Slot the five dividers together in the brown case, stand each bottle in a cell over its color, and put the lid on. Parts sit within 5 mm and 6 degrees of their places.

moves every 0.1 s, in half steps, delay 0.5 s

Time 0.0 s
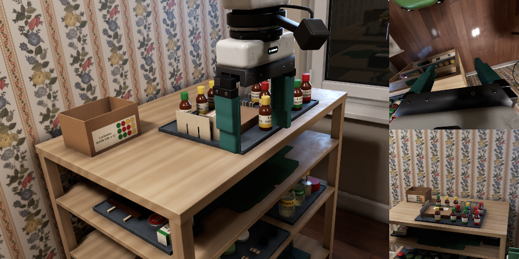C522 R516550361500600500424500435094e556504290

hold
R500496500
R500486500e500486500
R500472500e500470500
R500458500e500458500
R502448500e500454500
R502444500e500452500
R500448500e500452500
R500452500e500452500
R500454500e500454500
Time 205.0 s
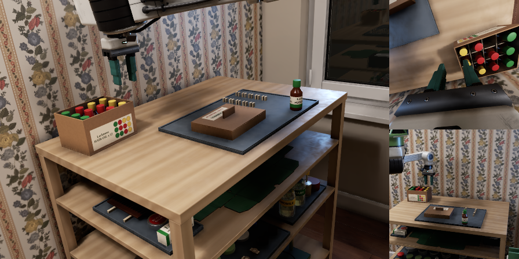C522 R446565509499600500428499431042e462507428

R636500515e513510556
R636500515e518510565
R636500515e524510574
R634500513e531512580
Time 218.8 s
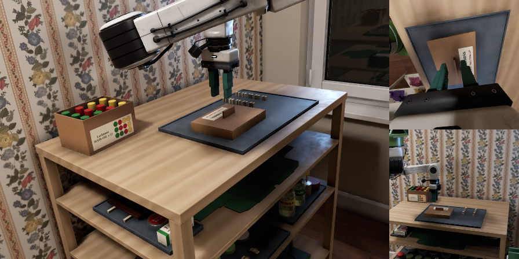C522 R513578494500600500422500563033e465524426

R502530500
R500518500e499502496
hold
hold
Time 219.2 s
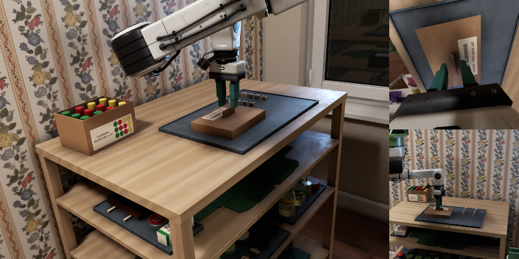C522 R517588500500600500422500562033e469530433

R500498498500500500474
R500500498
R500500500
hold
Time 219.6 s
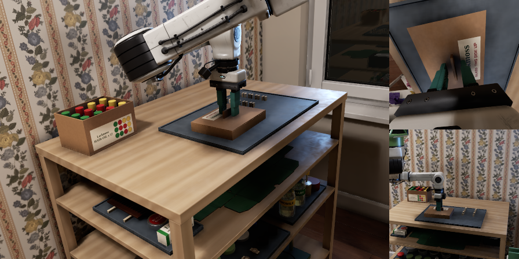C522 R518593500500600500422500562033e470533433

hold
hold
hold
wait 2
R500500500500500500497
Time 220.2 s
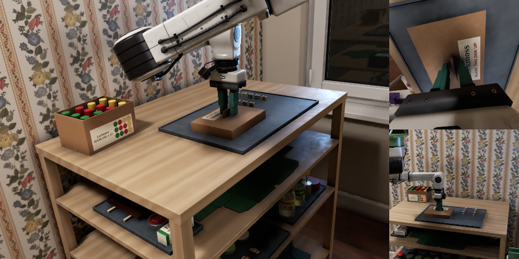C522 R518593500500600500422500562020e470532433

hold
hold
R500500500500500500507
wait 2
R500470500
R500438500
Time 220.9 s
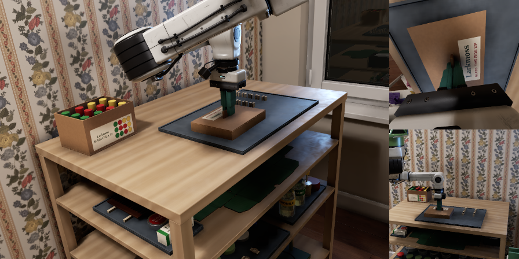C522 R518593500500600500422500562005e470532433

R500402500
R496384499500498500500
R480388496500486500500e479434502
R463410493500470500500e475418485
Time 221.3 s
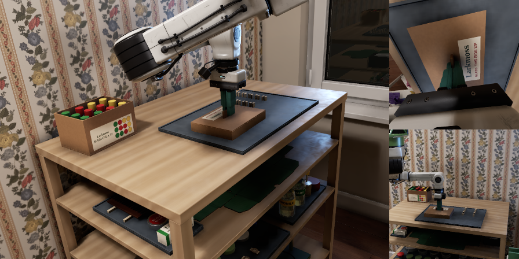C522 R518593500500600500422500562005e470532433

R455440491500446500500e481440474
R455466493500424500500e489472471
R449486492500414500500e495496466
R443494491500412500500e496506460
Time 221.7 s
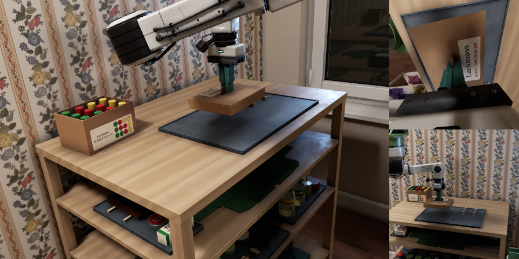C522 R517572500500600500421500561005e467524435

R439496490500412500500e492484458
R439498490500412500500e492472460
R437500489500412500500e495484462
R437500489500412500500e499500465
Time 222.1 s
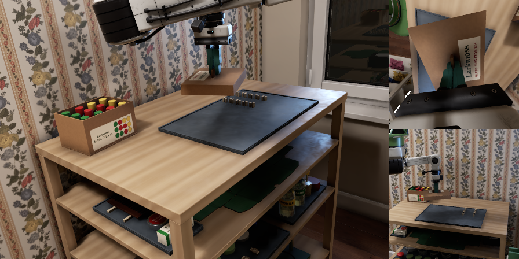C522 R508561499500600500403499523005e463513431

R435500489500412500500e500506467
R435498489502412500500e502508470
R437500489502412500500e502510470
R437500489500414500500e502508478
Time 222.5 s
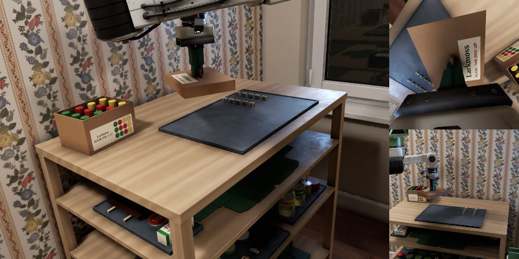C522 R495560497500600500408500460005e462510423

R436500491500414500500e502504482
R436498491500412500500e501502484
R437498489500412500500
R437498489500412502500
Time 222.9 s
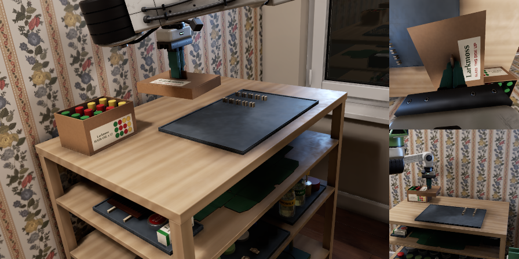C522 R481560494500600500451500413005e462511415

R437500489500412502500
R439500490500416500500e502504492
R449500490500430500500e500496492
R463498493502450502500
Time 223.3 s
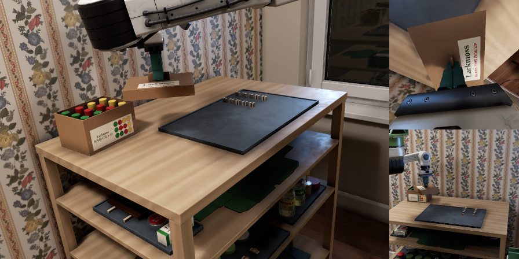C522 R468560492500600500512500401005e462512411

R482498498502472502500
R494498501500490500500
hold
hold
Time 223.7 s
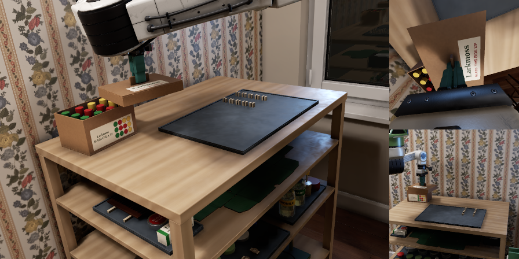C522 R455561490500600500567500426005e462514409

hold
hold
hold
R475500503500500502500
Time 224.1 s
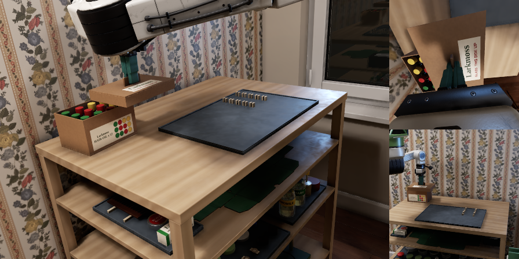C522 R451560490500600500579500439005e462513408

R445504509
R422506513501500504500
R411506515501500506500
R407506516500500508500e495478536
R409508515
R435514509501500506500
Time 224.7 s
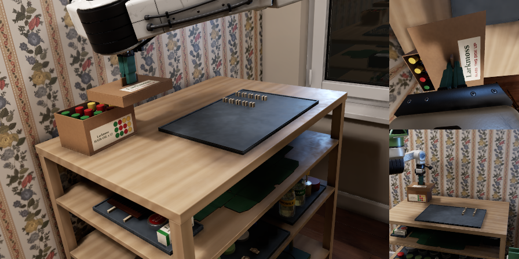C522 R448560490499600500579501439005e462513409

R462520507
R483526503
R494524501
R498518500
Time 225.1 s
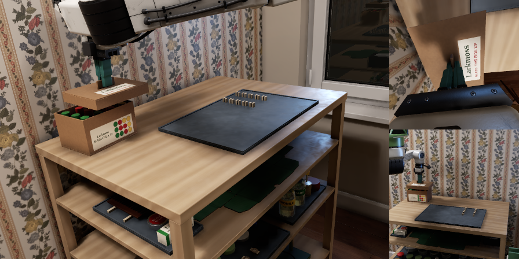C522 R429562493496600500579503439005e462511415

R496510499
R492504498
R492500500
hold
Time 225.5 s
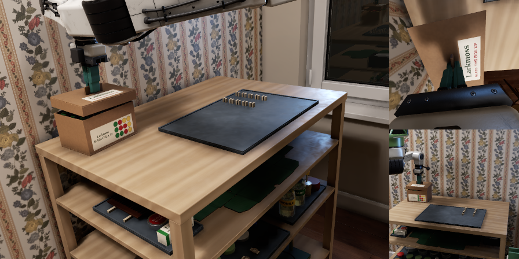C522 R422567494494600500579505439005e462511420

hold
hold
R498500500500500498500
R498504500501500496500
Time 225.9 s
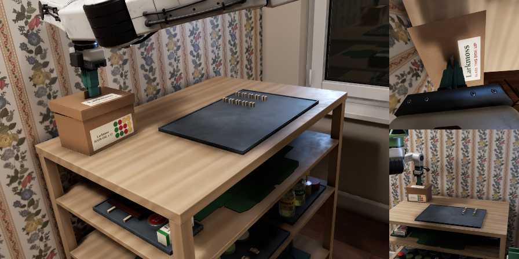C522 R421569494494600500579505439005e462512420

R498508500501500494500
R500510500501500494500
R500508500499500494500
R502508500
R504508501500500498500
